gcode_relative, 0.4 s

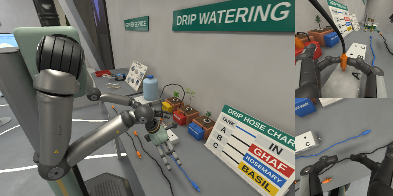R 398 -329 938, 43 -14 -89, -30 -95 0, 28, tips 0 -24 129, 23 102 129, 0 22 130, -23 103 129. L 537 -54 869, 41 -90 -15, -91 -41 -7, 9, tips 0 14 127, 23 -78 146, 0 -13 131, -23 -78 145. Base. Camera 115 -714 1452, 38 80 -46, 90 -44 -3

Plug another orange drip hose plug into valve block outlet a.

T1 G91 G1 X0.0 Y0.0 Z0.0 A0.0 B0.0 C0.0 S27.5
T2 G91 G1 X-1.6 Y3.9 Z-4.1 A0.2 B-0.2 C0.0 S0.0
